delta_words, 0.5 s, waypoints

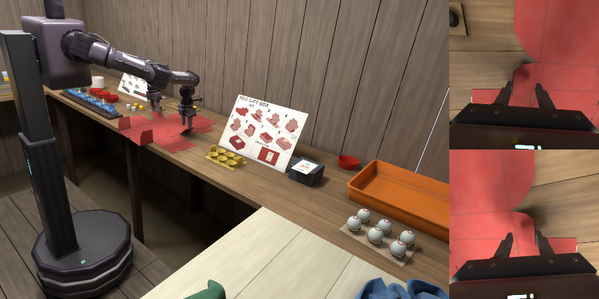R -182 629 1583, -2 99 12, 69 10 -71, 48. L -405 630 1818, 12 99 -2, 69 -10 -72, 48. Base. Camera 698, 3 44 90, 100 -6 0

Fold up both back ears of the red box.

R left 58 up 9 away 56 tipaway 15 ccw 2 tipleft 8 close 3 L right 53 up 10 near 62 tipnear 10 cw 2 tipright 15 close 3 B500501500
